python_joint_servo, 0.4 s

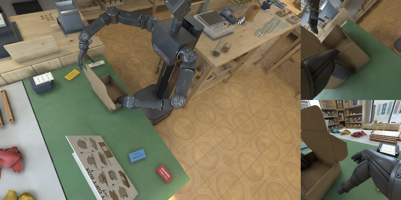R joints 86 55 -99 73 143 -42 -9, 607 -231 147, -18 68 -71, 97 25 -1, 81, tips 13 -11 103, 17 89 104, 4 90 105, -10 90 102, -24 88 86. L joints 58 39 -70 83 94 -60 -54, 533 114 19, 4 0 -100, -8 100 0, 4, tips 13 -33 103, 17 -49 104, 4 -50 104, -10 -50 102, -24 -50 92. Torso joints 690. Base. Camera 842 604 1036, -43 -34 -84, -79 59 16
right.servo_j([1.493, 0.958, -1.732, 1.278, 2.490, -0.728, -0.165])
right.gripper.move(0.081)
right.move_thumb(0.013, -0.011, 0.103)
right.move_index(0.017, 0.089, 0.104)
right.move_middle(0.004, 0.090, 0.105)
right.move_ring(-0.010, 0.090, 0.102)
right.move_little(-0.024, 0.088, 0.086)
left.servo_j([1.018, 0.677, -1.214, 1.450, 1.641, -1.050, -0.938])
left.gripper.move(0.004)
left.move_thumb(0.013, -0.033, 0.103)
left.move_index(0.017, -0.049, 0.104)
left.move_middle(0.004, -0.050, 0.104)
left.move_ring(-0.010, -0.050, 0.102)
left.move_little(-0.024, -0.050, 0.092)
torso.move(0.690)
base.move(0.000, 0.000, 0.000)

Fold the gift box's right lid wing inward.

right.servo_j([1.483, 0.934, -1.742, 1.384, 2.422, -0.619, -0.055])
right.move_thumb(0.013, -0.011, 0.104)
right.move_ring(-0.010, 0.089, 0.102)
right.move_little(-0.023, 0.088, 0.085)
left.servo_j([1.007, 0.669, -1.216, 1.431, 1.645, -1.044, -0.949])
left.gripper.move(0.000)
left.move_thumb(0.017, -0.061, 0.087)
left.move_index(0.017, -0.037, 0.099)
left.move_middle(0.004, -0.042, 0.101)
left.move_ring(-0.010, -0.045, 0.100)
left.move_little(-0.023, -0.048, 0.091)
